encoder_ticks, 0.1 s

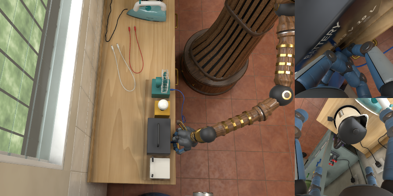R joints -18 104 73 139 -110 -93 -81, 333 -509 346, 5 0 -100, 75 -66 4, 195, tips 0 -110 179, 109 0 179, 0 109 179, -109 0 179. L joints 57 72 -90 69 87 -55 63, 875 446 44, 42 -30 -86, -57 -82 0, 5, tips 0 4 165, -26 0 111, -2 -21 164, 16 0 142. Torso joints 331. Base. Camera 1139 536 1560, -18 -25 -95, -83 56 1
1839,3231,2874,3625,802,995,1126,195,0,-110,179,109,0,179,0,109,179,-109,0,179,2702,2866,1022,2831,3039,1424,2760,5,0,4,165,-26,0,111,-2,-21,164,16,0,142,331,0,0,2048

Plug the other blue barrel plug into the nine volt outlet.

1839,3231,2875,3625,803,995,1126,195,0,-110,179,109,0,179,0,109,179,-109,0,179,2693,2873,1013,2823,3051,1434,2758,0,0,-9,153,-26,0,114,0,-3,151,23,0,134,331,0,0,2048
